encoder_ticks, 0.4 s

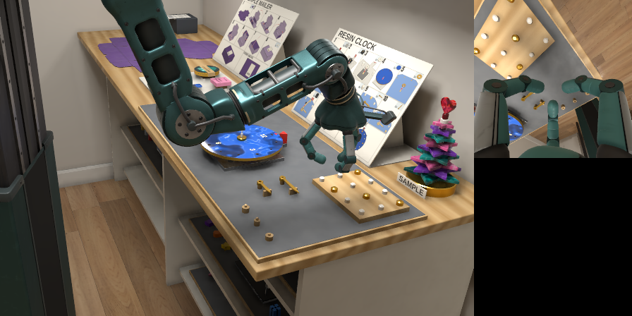R joints -15 14 101 17 -79 156, 487 145 977, 0 0 -100, -75 -66 0, 33, tips 0 -24 136, 21 12 136, -22 13 136. Torso joints 817. Base. Camera 244 -809 1467, 4 89 -45, 100 -3 4
1875,2204,3202,2244,1154,3820,33,0,-24,136,21,12,136,-22,13,136,817,0,0,2048

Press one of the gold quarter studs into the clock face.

1878,2204,3202,2246,1154,3818,33,0,-25,136,21,13,136,-22,13,136,817,0,0,2130
